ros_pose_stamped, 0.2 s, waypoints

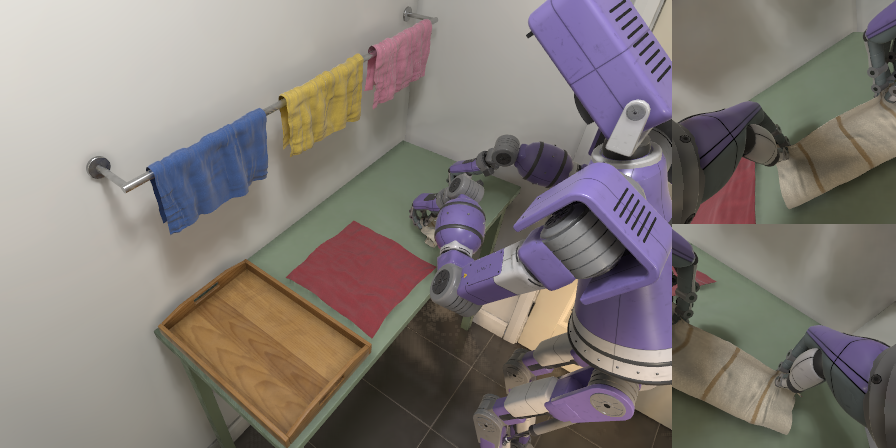R 463 -271 51, 3 9 -100, 100 -1 3, 0, tips 15 41 125, 21 52 126, 4 50 124, -12 45 121. L 461 -97 52, 4 -8 -100, -100 1 -4, 0, tips 11 -47 123, 21 -53 126, 4 -62 124, -12 -50 120. Base. Camera -2 832 972, 49 -55 -68, -76 -65 -2
right_pose: {position: {x: 0.4634, y: -0.2709, z: 0.0508}, orientation: {x: -0.710, y: -0.703, z: -0.043, w: 0.019}}
right_gripper: {position: 0.0000}
right_thumb: {thumb_x: 0.0151, thumb_y: 0.0411, thumb_z: 0.1247}
right_index: {index_x: 0.0215, index_y: 0.0517, index_z: 0.1261}
right_middle: {middle_x: 0.0036, middle_y: 0.0499, middle_z: 0.1244}
right_ring: {ring_x: -0.0116, ring_y: 0.0453, ring_z: 0.1213}
left_pose: {position: {x: 0.4607, y: -0.0969, z: 0.0520}, orientation: {x: 0.702, y: -0.710, z: 0.042, w: 0.016}}
left_gripper: {position: 0.0000}
left_thumb: {thumb_x: 0.0113, thumb_y: -0.0474, thumb_z: 0.1229}
left_index: {index_x: 0.0212, index_y: -0.0531, index_z: 0.1263}
left_middle: {middle_x: 0.0043, middle_y: -0.0616, middle_z: 0.1241}
left_ring: {ring_x: -0.0122, ring_y: -0.0503, ring_z: 0.1204}
base: {forward: 0.0000, left: 0.0000, turn_left: 0.000}

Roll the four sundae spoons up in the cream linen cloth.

right_pose: {position: {x: 0.4742, y: -0.2714, z: 0.0418}, orientation: {x: -0.711, y: -0.702, z: -0.025, w: 0.038}}
right_thumb: {thumb_x: 0.0169, thumb_y: 0.0573, thumb_z: 0.1187}
right_index: {index_x: 0.0201, index_y: 0.0407, index_z: 0.1221}
right_middle: {middle_x: 0.0039, middle_y: 0.0478, middle_z: 0.1233}
right_ring: {ring_x: -0.0116, ring_y: 0.0452, ring_z: 0.1213}
left_pose: {position: {x: 0.4712, y: -0.0967, z: 0.0430}, orientation: {x: 0.703, y: -0.710, z: 0.027, w: 0.035}}
left_thumb: {thumb_x: 0.0166, thumb_y: -0.0584, thumb_z: 0.1189}
left_index: {index_x: 0.0199, index_y: -0.0414, index_z: 0.1217}
left_middle: {middle_x: 0.0043, middle_y: -0.0609, middle_z: 0.1239}
base: {forward: 0.0002, left: 0.0000, turn_left: 0.000}
